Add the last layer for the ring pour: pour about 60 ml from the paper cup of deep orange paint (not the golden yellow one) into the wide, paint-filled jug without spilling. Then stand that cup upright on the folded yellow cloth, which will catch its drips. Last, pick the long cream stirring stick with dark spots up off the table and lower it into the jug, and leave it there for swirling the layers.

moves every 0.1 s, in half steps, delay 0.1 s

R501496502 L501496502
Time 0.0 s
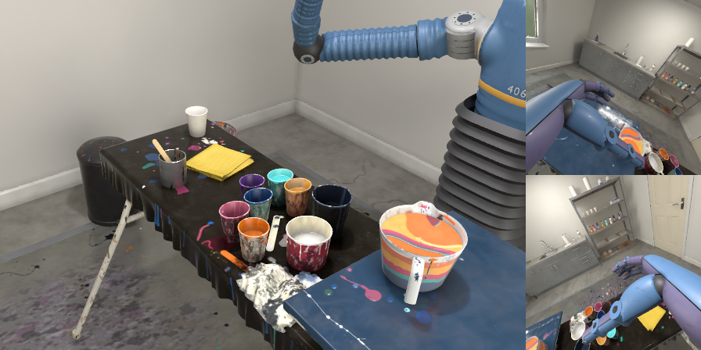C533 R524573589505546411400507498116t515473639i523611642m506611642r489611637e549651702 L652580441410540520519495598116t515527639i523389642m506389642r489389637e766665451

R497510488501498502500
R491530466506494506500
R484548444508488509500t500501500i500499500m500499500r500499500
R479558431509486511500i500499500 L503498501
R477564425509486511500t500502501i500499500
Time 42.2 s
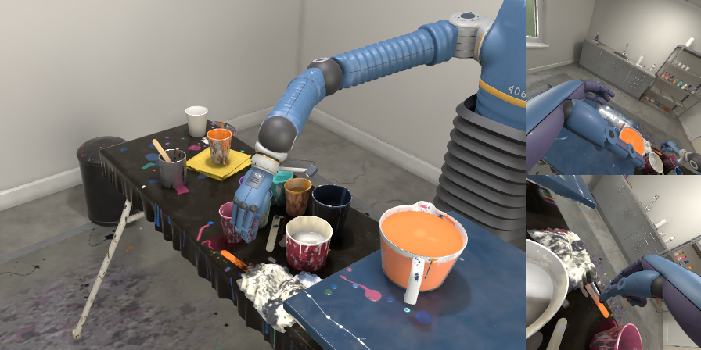C533 R501693476484598490456484412000t517533644i515551642m506535581r492531571e554651621 L652580440410540520519495598116t515527639i523389642m506389642r489389637e766664450

R502536485492502510500
R501524494e512528488
R502522499497500502500
R501514502
hold
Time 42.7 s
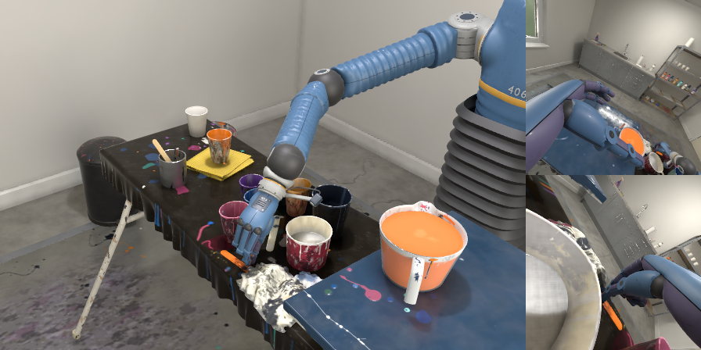C533 R502703472478596484456476413000t517533644i515551642m506535581r492531571e556657620 L653580440410540520519495598116t515527639i523389642m506389642r489389637e766665450

hold
L500496504
Rm499500500
hold
hold
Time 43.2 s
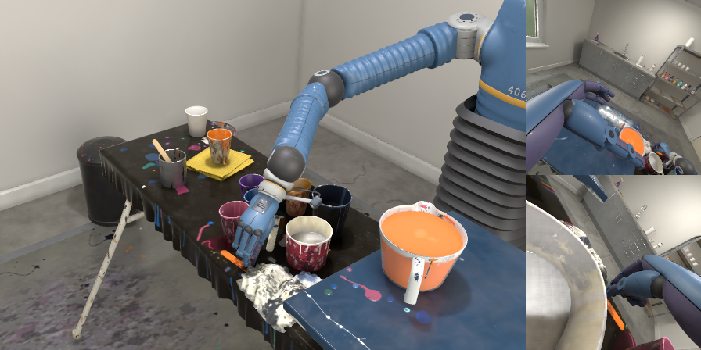C533 R502703472478596484456476413000t517533644i515551642m506535581r492531571e556657620 L653580440410540520519495598116t515527639i523389642m506389642r489389637e766664450

R499496506
Ri501500500
Rt498498500m499499500
hold
hold
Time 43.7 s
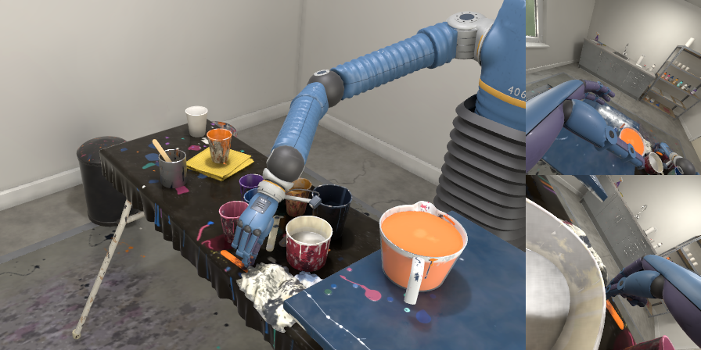C533 R501703473478596484456476413000t516532644i516551642m505535581r492531571e556657621 L652580440410540520519495598116t515527639i523389642m506389642r489389637e766664450

Rt499500500
R502500503i500501500
R502508503
R499510503i501501500
R499506503
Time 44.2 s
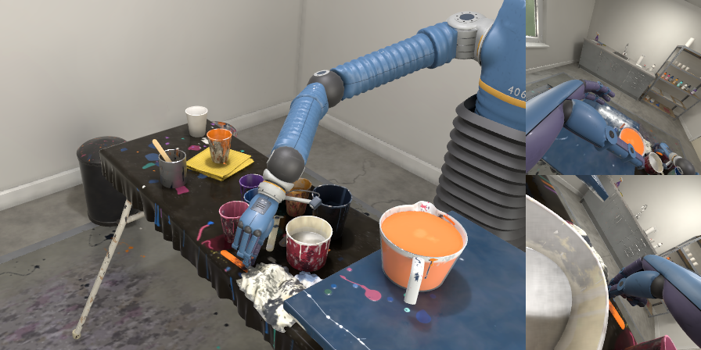C533 R502704473478596484456476413000t515532644i517551642m505535582r492531571e556657621 L653580440410540520519495598116t515527639i523389642m506389642r489389637e766664450

Ri499501501
Rm501500500
Rt499499500
Rm501500499
hold
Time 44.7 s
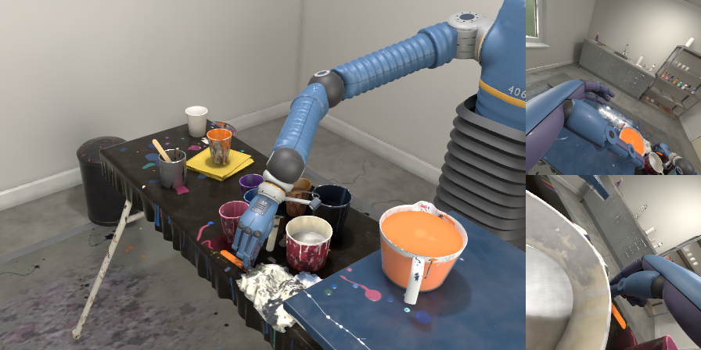C533 R501704473478596484456476413000t515533644i516552643m506535581r492531571e556657621 L653580440410540520519495598116t515527639i523389642m506389642r489389637e766665450

Rt499498500i499499499m501499499
hold
hold
hold
Rt499497500
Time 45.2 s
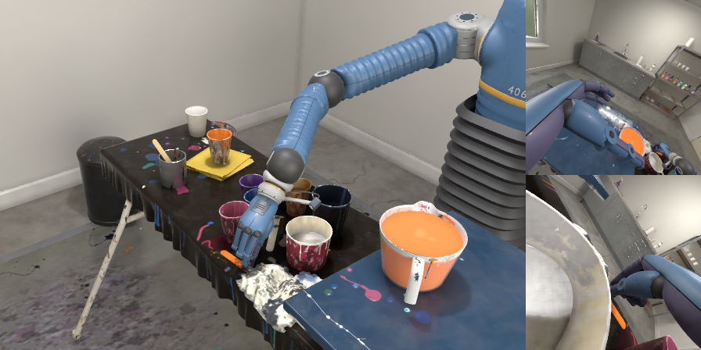C533 R501704473478596484456476413000t515533644i515551642m506534581r492531571e556657621 L653580440410540520519495598116t515527639i523389642m506389642r489389637e766665450

hold
Rm499500500
hold
hold
Rt498496499
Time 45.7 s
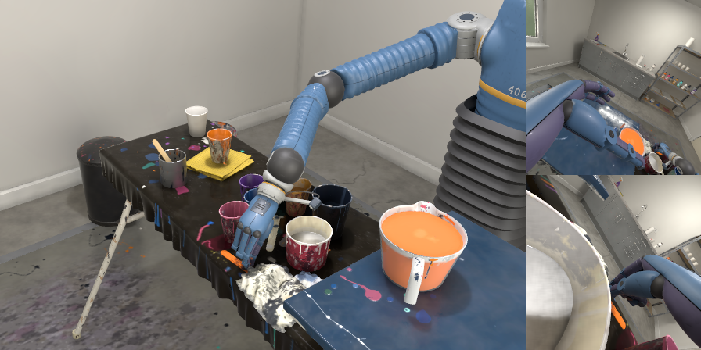C533 R501704473478596484456476413000t515533644i515551642m506535581r492531571e556657621 L653580440410540520519495598116t515527639i523389642m506389642r489389637e766665450

Rt498496500
Ri501500501
hold
Rt499496500i501500500m499500500
Rt499496500
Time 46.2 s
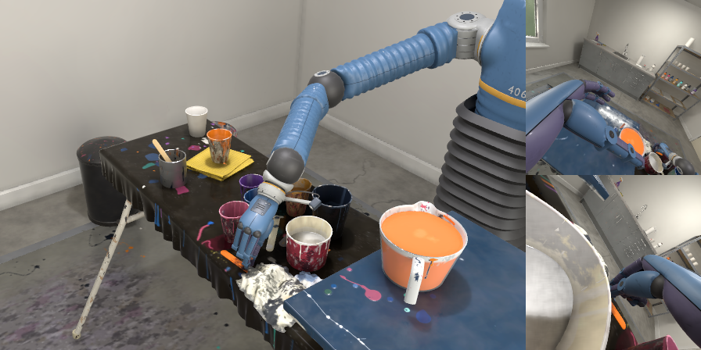C533 R501704473478596484456476413000t515532644i516551643m505535581r492531571e556657621 L653580440410540520519495598116t515527639i523389642m506389642r489389637e766665450

hold
Rm501500500
Rt499496500
Ri499501500m502500499
hold
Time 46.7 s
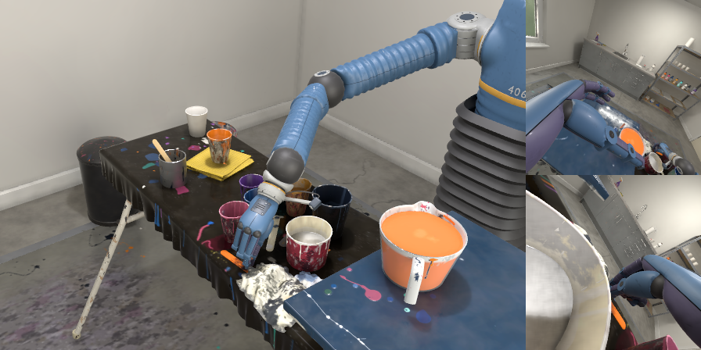C533 R501704473478596484456476413000t515532644i517551642m506535581r492531571e556657621 L653580440410540520519495598116t515527639i523389642m506389642r489389637e766665450

Ri499500500
Ri499500500
hold
hold
Rt499495500
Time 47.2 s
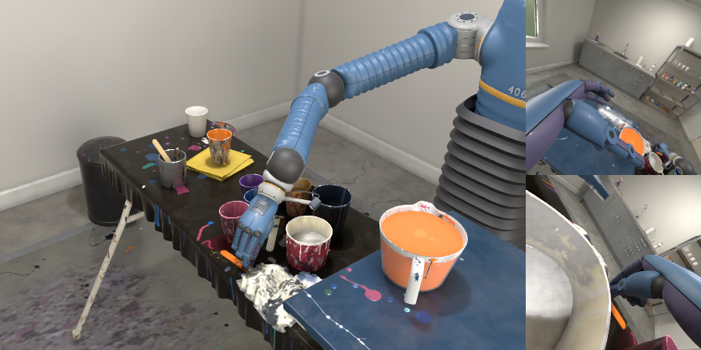C533 R501704473478596484456476413000t515532644i515551642m507535581r492531571e556657621 L653580440410540520519495598116t515527639i523389642m506389642r489389637e766665450

hold
Rm499500500
Rt499495499
hold
hold
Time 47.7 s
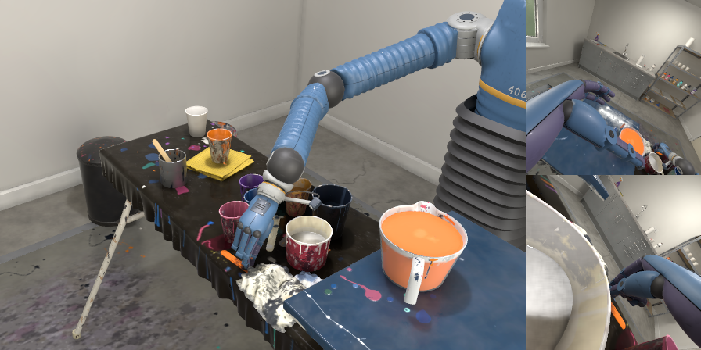C533 R501704473478596484456476413000t515532644i515551642m506535581r492531571e556657621 L653580440410540520519495598116t515527639i523389642m506389642r489389637e766665450

hold
hold
hold
R504500500i501500500
R509498495t498494499m499500500
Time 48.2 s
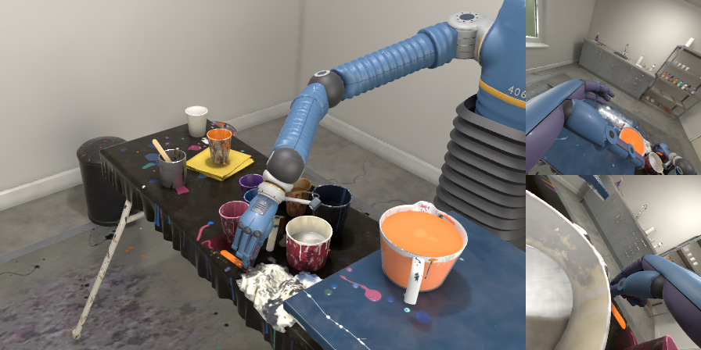C533 R501704473478596484456476413000t515532644i515551642m506535581r492531571e556657621 L653580440410540520519495598116t515527639i523389642m506389642r489389637e766665450

R515496491
R516496488t498494500
R505486492m501500500
R488476500
R471480506t499498500m501500499
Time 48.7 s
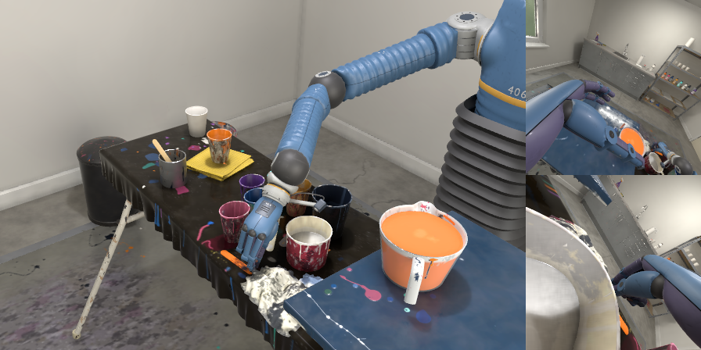C533 R503703470478596484456476413000t514529644i516551642m505535582r492531571e556656618 L653580440410540520519495598116t515527639i523389642m506389642r489389637e766664450

R462494507t500502499
R471510506i499500500
R487516506t500502499
R490510511
R480502521
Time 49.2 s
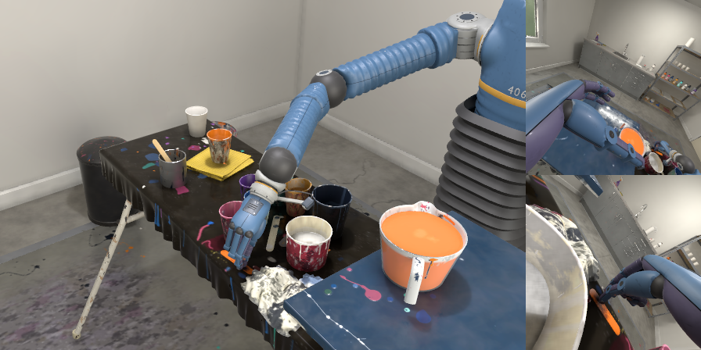C533 R497704471478596484456476413000t516533644i516551642m506535581r492531571e557656617 L652580440410540520519495598116t515527639i523389642m506389642r489389637e766664450

R474500530
R473498533t498497500
R474498530
R478496525t498496500
R490484518
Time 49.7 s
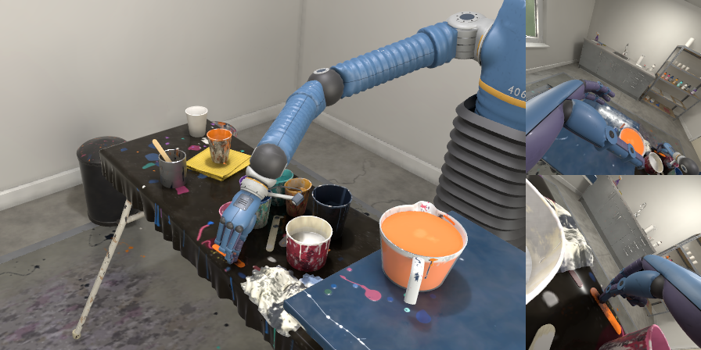C533 R491704477478596484456476413000t516533644i516551642m506535581r492531571e555655621 L652580440410540520519495598116t515527639i523389642m506389642r489389637e766664450

R509470511502498499500t497497500
R544468511502496496500t498499500
R574480518503492493500t499500500
R582492539500494493500e487522552
R575496557501496494500e486524569
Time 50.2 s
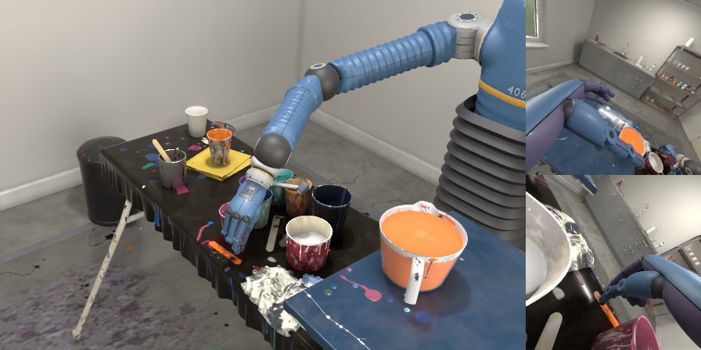C533 R500699481481597485459479411000t515531644i516551642m506535581r492531571e551655631 L653580440410540520520495598116t515527639i523389642m506389642r489389637e766664450

R561500568501498497500
R549502564
R531508547t500500499
R518512529m500499500
R508518514m500499500
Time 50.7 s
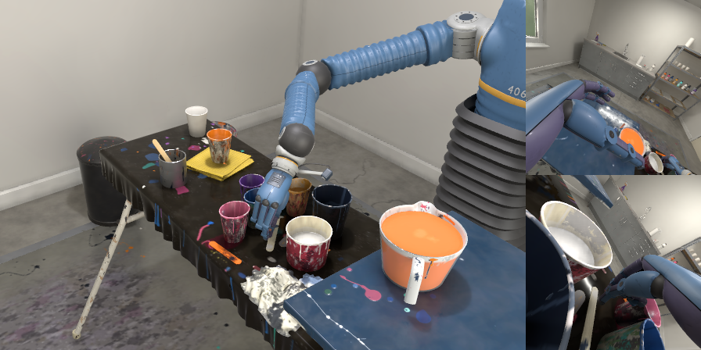C533 R513700495483597485460479411000t516532644i516551642m506535581r492531570e548658647 L653580440410540520519495598116t515527639i523389642m506389642r489389637e766665450

R502520508m500499500
R501512502m499500500
Rm499500500
R499498503t498498500m500500499
Rm500499500
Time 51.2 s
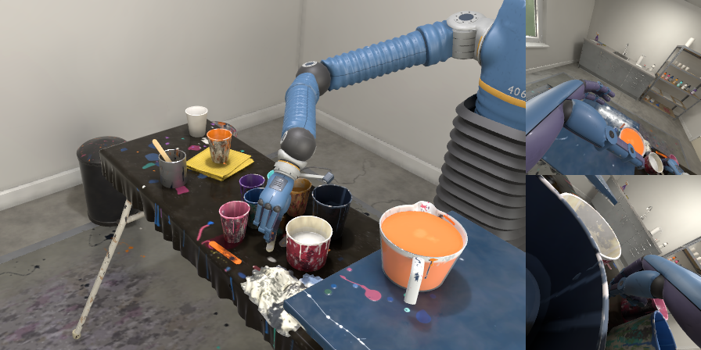C533 R513704496483597485459479411000t516534644i516551642m505535582r492531570e549660647 L652580440410540520520495598116t515527639i523389642m506389642r489389637e766665450

Rt498497500
Rt498498500
Rt498498500m499500500
Rt498498500
R500500496
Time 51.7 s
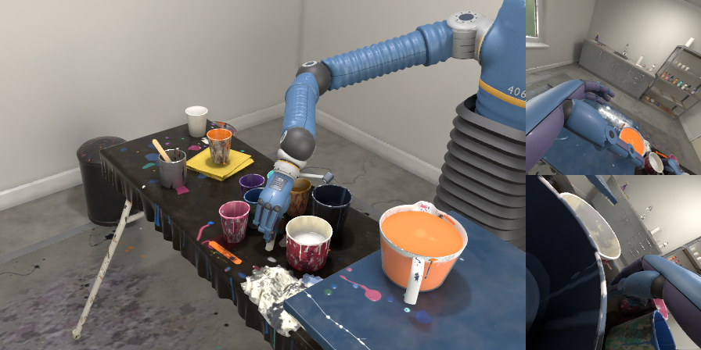C533 R513704496483597485459479411000t515532644i516551642m505534582r492531570e549660647 L652580440410540520519495598116t515527639i523389642m506389642r489389637e766665450

R498500482i501500500
R497500472
R495500465
R495500465t499500500i501501500
R495498468i500501500
